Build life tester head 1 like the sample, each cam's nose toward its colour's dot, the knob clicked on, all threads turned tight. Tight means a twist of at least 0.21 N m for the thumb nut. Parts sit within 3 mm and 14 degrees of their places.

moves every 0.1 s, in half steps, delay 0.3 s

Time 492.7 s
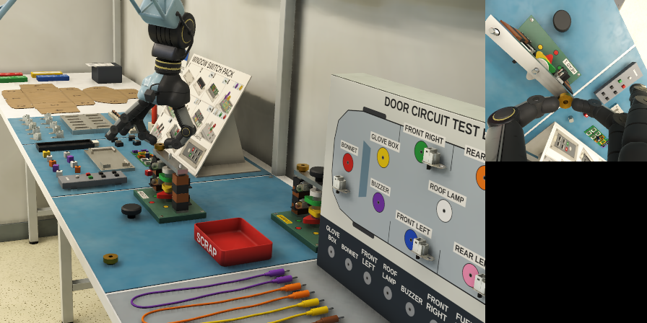C517 R454609648491599506413490549019t500477657i530615665m500519659r470612667e421475557

R500502500500592500500i500498501m500488495r500497502
R500502500500592498500i500495503r500496502
R502502500500590498500t500508497i500494504m500487494r500496502
R502502500500588500500
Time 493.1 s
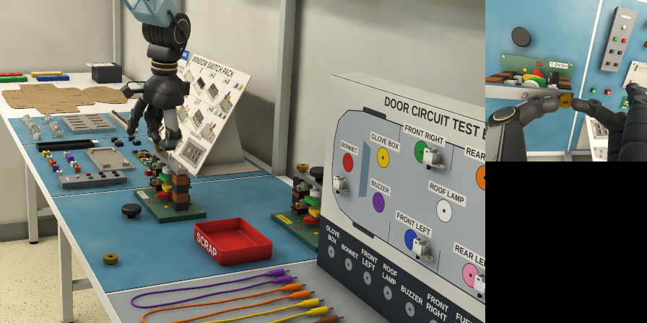C517 R454609648496599510465490593019t500477657i530611667m500519659r470608669e411470561

R502502500500588500500t500509496i500495503m500486493r500497502
R502502500498588500500i500496502m500485493r500497502
R502502500498586500500t500510495m500484492r500496502
R502502500500586500500i500496502r500496502
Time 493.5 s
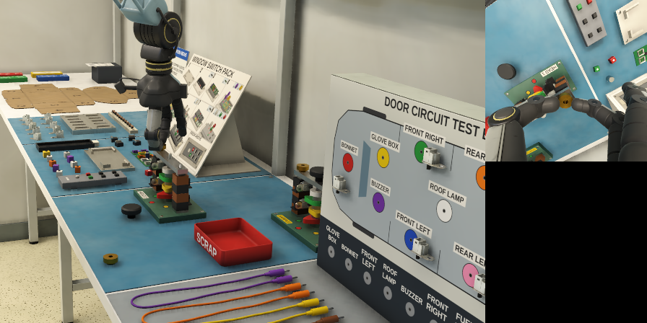C517 R454609648503599510528490595018t500477658i530605671m500519660r470604671e402467567

R502502500500586498500t500511495i500496502m500483491r500496502
R502502500500586498500
R502502500498584500500t500512494i500496502m500481490r500496502
R504502500498584500500
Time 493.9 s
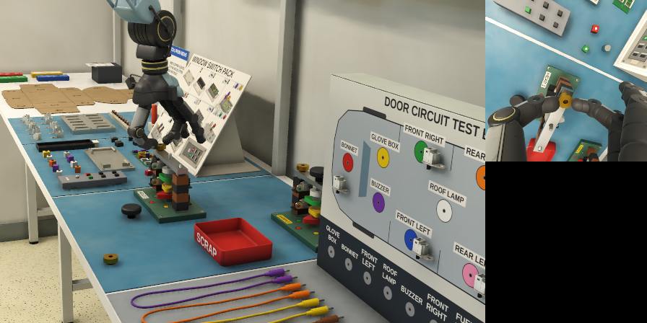C517 R454609648508599506579490560018t500477658i530601673m500519660r470600674e394466574

R504502498500586500500i500496502r500497502
R502502498500588498500e481508529
R502502498500590498500
R502502498498594500500
